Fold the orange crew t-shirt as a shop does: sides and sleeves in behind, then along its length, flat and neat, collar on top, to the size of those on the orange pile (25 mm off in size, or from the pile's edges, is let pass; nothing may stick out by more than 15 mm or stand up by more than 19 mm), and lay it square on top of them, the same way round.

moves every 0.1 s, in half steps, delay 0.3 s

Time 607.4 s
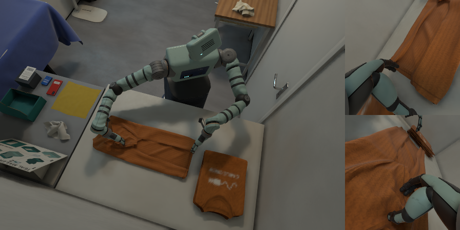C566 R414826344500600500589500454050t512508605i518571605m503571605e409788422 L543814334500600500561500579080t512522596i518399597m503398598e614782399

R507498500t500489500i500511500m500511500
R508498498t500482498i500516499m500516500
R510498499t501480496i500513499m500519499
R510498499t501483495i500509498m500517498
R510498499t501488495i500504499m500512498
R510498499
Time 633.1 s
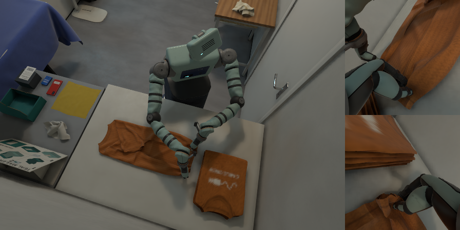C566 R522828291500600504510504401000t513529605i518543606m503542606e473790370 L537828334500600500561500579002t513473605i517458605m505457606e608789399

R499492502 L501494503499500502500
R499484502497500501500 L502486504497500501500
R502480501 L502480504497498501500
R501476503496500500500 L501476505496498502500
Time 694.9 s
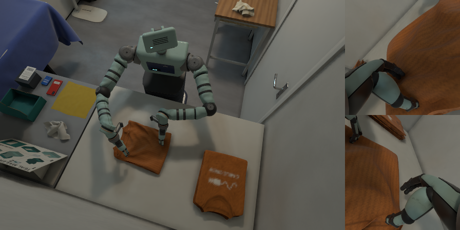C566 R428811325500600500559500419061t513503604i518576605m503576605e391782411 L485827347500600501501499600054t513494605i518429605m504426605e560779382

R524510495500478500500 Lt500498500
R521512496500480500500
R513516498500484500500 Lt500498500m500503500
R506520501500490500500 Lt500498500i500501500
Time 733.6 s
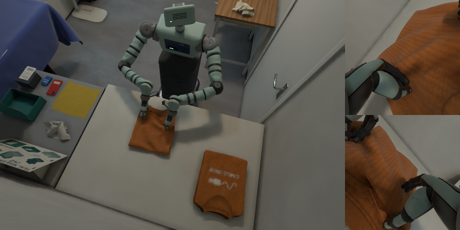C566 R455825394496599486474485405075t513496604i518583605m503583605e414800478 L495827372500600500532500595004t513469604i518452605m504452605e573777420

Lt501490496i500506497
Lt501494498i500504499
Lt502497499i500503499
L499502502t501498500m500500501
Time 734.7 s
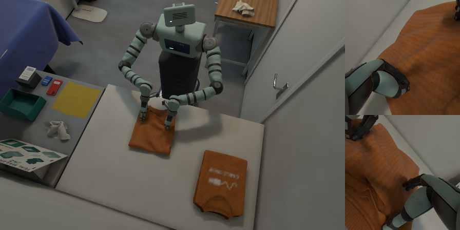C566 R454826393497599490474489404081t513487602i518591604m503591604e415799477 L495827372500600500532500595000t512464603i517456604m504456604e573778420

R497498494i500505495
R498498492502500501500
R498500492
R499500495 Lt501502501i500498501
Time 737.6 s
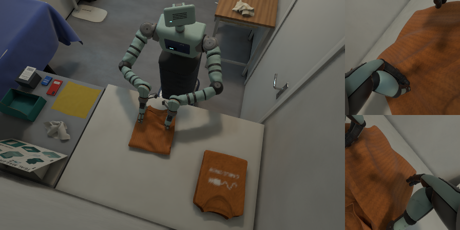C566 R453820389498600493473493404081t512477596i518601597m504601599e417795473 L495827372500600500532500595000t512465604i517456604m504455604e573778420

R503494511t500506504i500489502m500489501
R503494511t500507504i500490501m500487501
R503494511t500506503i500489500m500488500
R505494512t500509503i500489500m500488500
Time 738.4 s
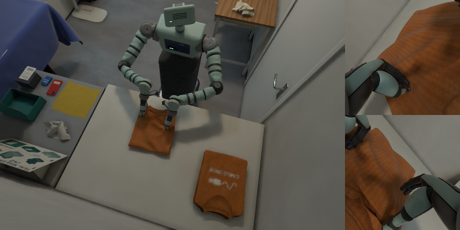C566 R454818393498600492473492404069t512491604i518573606m504571605e415795475 L495827372500600500532500595000t512465604i517456604m504455604e573778420

R503492511t500509500i500487500m500494500
R502494513t500510500i500494500m500494500
R502494513t500511500i500495500
R505494512t500511500i500496500
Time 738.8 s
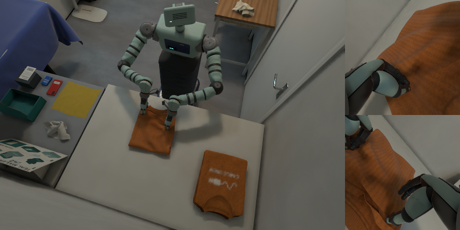C566 R455818395498600491473491404041t513504605i518560606m504556606e415796476 L495827372500600500532500595000t512465604i517456604m504455604e573778420

R505494512t500513500
R503494511499500502500t500511500i500499500
R503494511t500507498i500495498m500498499
R503494511t500503500i500500499m500499500
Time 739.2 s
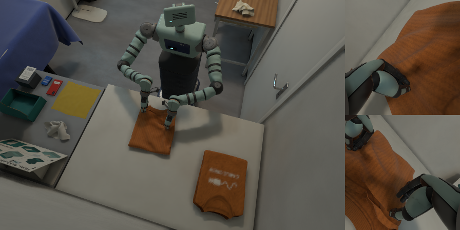C566 R456817397498600491473491404022t513516605i518552606m504550606e414796477 L495827372500600500532500595000t512465604i517456605m504455604e573778420

R503494511t500504499i500499499m500499499
R503494511t501510498i500496499m500497499
R505494512t502517494i499490497m500495498
R505492512498500499500t500501500i500502500m500501500
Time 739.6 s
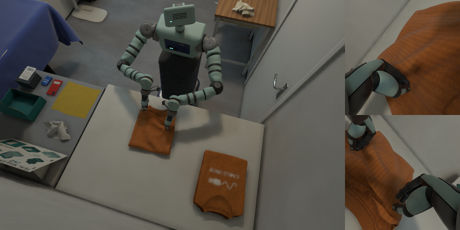C566 R456816400497600490473490404009t513527604i518548604m504549605e413796477 L495827372500600500532500595000t512465604i517456605m504455604e573778420

R503494511t499494502i500505502m500503501
R501500505497500501500
R501504503
R501504503497500501500
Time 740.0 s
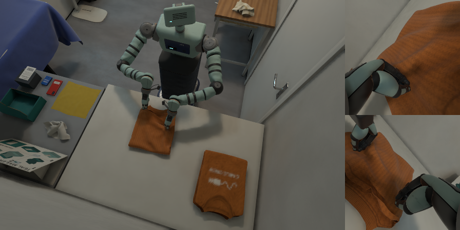C566 R457815402498599490473490404000t513536602i517545604m504546604e413797478 L495827372500600500532500595000t512465604i517456605m504455604e573778420

hold
R500498500
hold
hold
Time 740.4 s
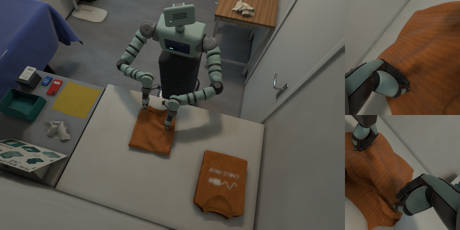C566 R457816402497599488473488404008t513529604i518549606m504549605e412798479 L495827372500600500532500595000t512465604i517456605m504455604e573778420

R501506503
R501514503
R502518501
R502518501502498501500
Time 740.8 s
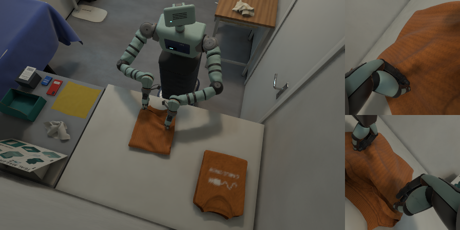C566 R457816402497599488473487404008t512529604i518549606m504549605e412798479 L495827372500600500532500595000t512465604i517456605m504455604e573778420

R499518502
R499518502
R502518501
R502516501
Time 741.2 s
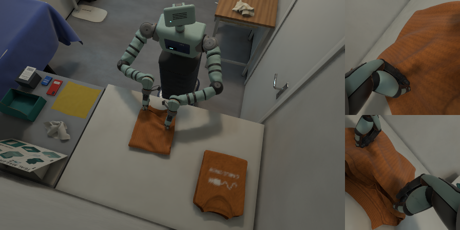C566 R457820402497599488474488404008t512529604i518549606m504549605e412800480 L495827372500600500532500595000t512465604i517456605m504455604e573778420

R501510503
hold
hold
hold
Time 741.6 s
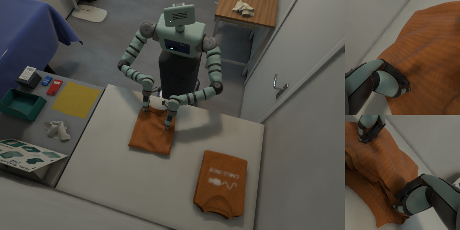C566 R457825402497599488474488404008t512529604i518549606m504549605e413802481 L495827372500600500532500595000t512465604i517456605m504455604e573778420

hold
hold
R500498500
hold
hold
R501500503
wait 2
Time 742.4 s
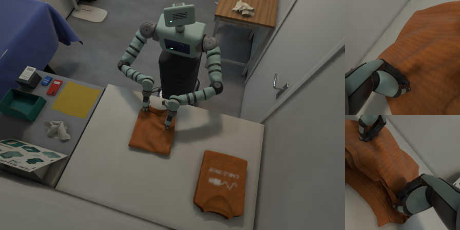C566 R457825402497599489474488404008t512529604i518549606m504549605e413802481 L495827372500600500532500595000t512465604i517456605m504455604e573778420

hold
hold
R500498500
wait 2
Rt500499500i500502500m500502500
R500500500495500501500t500493500i500507500m500508500
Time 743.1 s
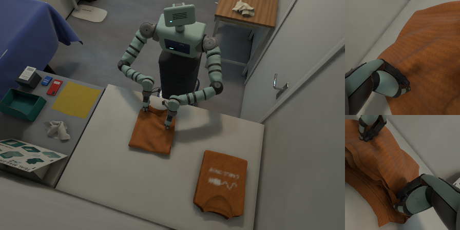C566 R457826402497599488474488404008t512529604i518549606m504550605e413802481 L495827372500600500532500595000t512465604i517456605m504455604e573778420

R501500498486500504500t500488500i500513500m499516500
R499500497487500502500t500483500i500518500m499522499
R499500495t500482500i500519500m500526498
R498500492503500499500t500481500i500518500m500521499
R498498492507500500500t500482500i500517500m501514501
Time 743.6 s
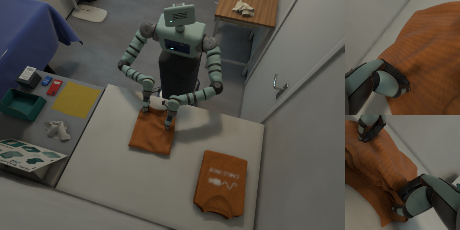C566 R457826402495598483475482405025t512521605i518558606m503560605e412803482 L495827372500600500532500595000t512465604i517456605m504455604e573778420

R498498492507500500500m500505501
R500498493505500499500t500492499i500505499m500502501
R498500492505500499500
R498500492505500499500
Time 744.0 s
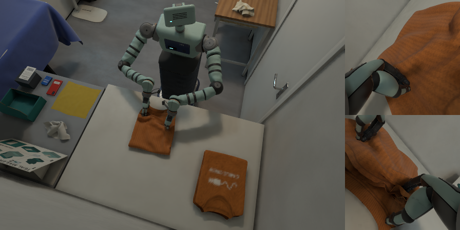C566 R456827400496599484474484405066t512502605i518578606m503583604e413803482 L495827372500600500532500595000t512465604i517456605m504455604e573778420

R498502492504500498500
R498502492503500499500t501500500i500501500
R497500494503500499500
R499500495503500499500m501500500
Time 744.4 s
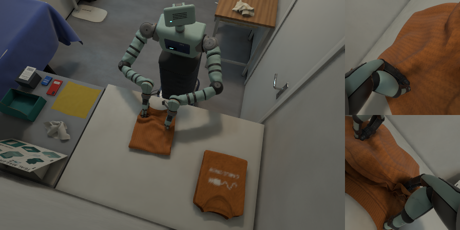C566 R456827398497599489474488404076t512495604i518583605m503584605e414802480 L495827372500600500532500595000t512465604i517456605m504455604e573778420

R498500492503500499500t500501501i500501500
R498500492503500499500
R500502493503500499500
R500500493
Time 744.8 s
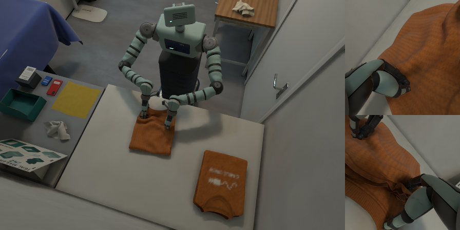C566 R455827396498600491474491404077t513494604i518583605m504584605e415801479 L495827372500600500532500595000t512465604i517456605m504455604e573778420

hold
R498502499
Rt501501500
Rm500500501
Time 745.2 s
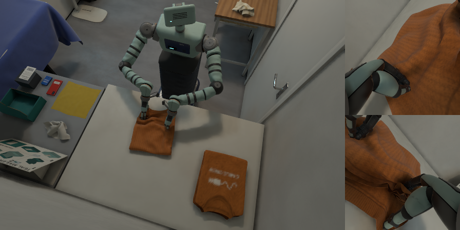C566 R455827394498600492474492404076t512495605i518583605m504584605e416800478 L495827372500600500532500595000t512465604i517456605m504455604e573778420

Rt501501499
hold
Rt500500499i500502500m499500500
hold
hold
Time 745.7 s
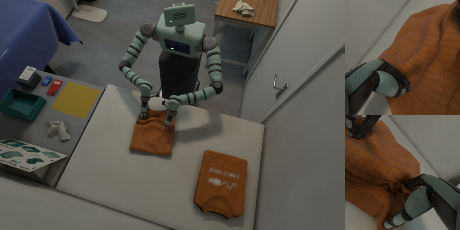C566 R455827394498600492474492404076t513496605i518583605m504584605e416800478 L495827372500600500532500595000t512465604i517456605m504455604e573778420

Rt500499501m500499500
R499500502i500501499
R499490502
R501478503503502499500
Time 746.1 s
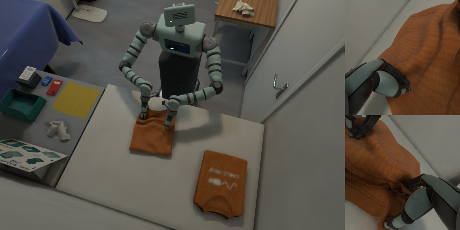C566 R455827394498600492474492404076t513496604i518584606m503584605e416800478 L495827372500600500532500595000t512465604i517456605m504455604e573778420

R501470503m500499500
R502466504i500500499
R502466504i500499501
R501466503
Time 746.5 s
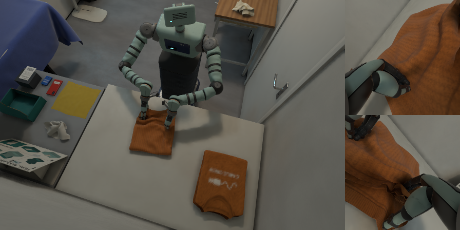C566 R455825394498600493474492404077t513495605i518584605m503584605e415799477 L495827372500600500532500595000t512465604i517456605m504455604e573778420

R499468506502500501500
R498468508502498501500i500499500
R497466505503496499500
R496466507
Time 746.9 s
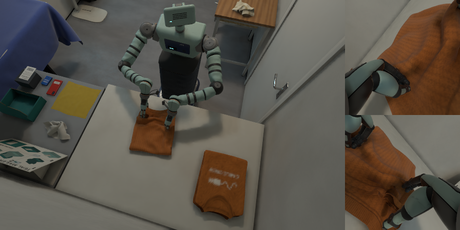C566 R455819395498600493473493404076t513495605i518585605m503583605e415796475 L495827372500600500532500595000t512465604i517456605m504455604e573778420

R496466507503498499500
R496466507502496501500
R496466507500496500500
R496468507503496499500
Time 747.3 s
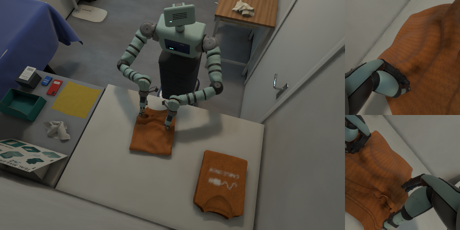C566 R454812396498600495475494403076t513495605i518583606m503583605e414793475 L495827372500600500532500595000t512465604i517456605m504455604e573778420

R497478505
R499488502500500500500
hold
hold
